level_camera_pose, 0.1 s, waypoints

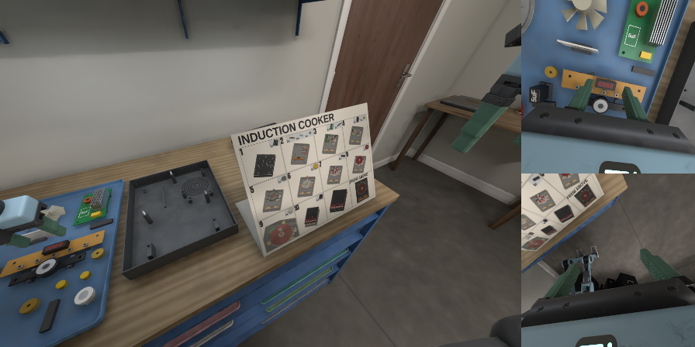R 380 143 247, 0 100 0, 99 0 13, 110. L -498 365 207, -13 97 22, 90 2 44, 53. Base. Camera 1298, 0 65 76, 100 0 0
R595536312500600500599500513110 L375591302487597522590502544053 B500500500

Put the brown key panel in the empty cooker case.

L375593302488597523590501544053 B500501500
